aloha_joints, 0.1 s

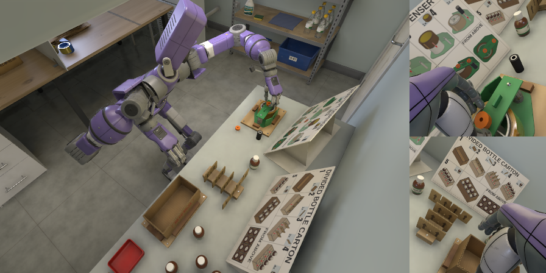R joints 153 83 -71 127 94 -98 44, 409 -305 238, 0 0 -100, 100 0 0, 96, tips 15 -12 123, 21 106 124, 4 106 125, -13 107 122. L joints 147 72 -101 108 93 -59 8, 546 275 104, 0 1 -100, -87 48 0, 32, tips 15 -23 125, 23 -70 125, 7 -71 126, -10 -40 66. Torso joints 260. Base. Camera 794 -569 935, -38 46 -81, 80 60 -3
[2.559, 1.256, -1.763, 1.882, 1.627, -1.038, 0.134, 0.34, 0.015, -0.023, 0.125, 0.023, -0.070, 0.125, 0.007, -0.071, 0.126, -0.010, -0.040, 0.066, 2.663, 1.447, -1.235, 2.219, 1.642, -1.702, 0.774, 1.00, 0.015, -0.012, 0.123, 0.021, 0.106, 0.124, 0.004, 0.106, 0.125, -0.013, 0.107, 0.122, 0.260, 0.000, 0.000, 0.000]

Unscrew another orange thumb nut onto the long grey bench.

[2.467, 1.199, -1.681, 1.670, 1.983, -1.125, -0.523, 0.33, 0.015, -0.023, 0.125, 0.023, -0.070, 0.125, 0.006, -0.070, 0.125, -0.010, -0.040, 0.066, 2.663, 1.446, -1.235, 2.219, 1.641, -1.702, 0.773, 1.00, 0.015, -0.012, 0.123, 0.021, 0.106, 0.124, 0.004, 0.106, 0.125, -0.013, 0.107, 0.122, 0.260, 0.000, 0.000, 0.000]
